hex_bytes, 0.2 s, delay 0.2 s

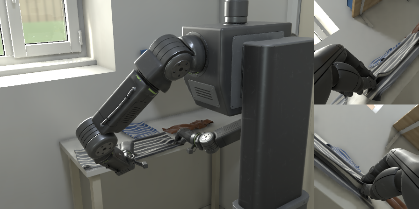R 69 606 1427, -45 69 56, -43 -72 55, 0, tips 10 36 104, 17 40 105, 1 41 107, -10 38 102, -23 40 92. L -129 603 1301, -1 69 72, 0 72 -69, 0, tips 14 -37 105, 18 -42 106, 7 -40 107, -11 -38 102, -23 -39 92. Base. Camera 1420, -1 29 96, 100 3 0

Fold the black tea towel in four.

8027D87E1800800800FFF80080080080080080080080080080080080080080080081D81C7E7800800800FFE800800800800800800800800800800800800800800800800800800
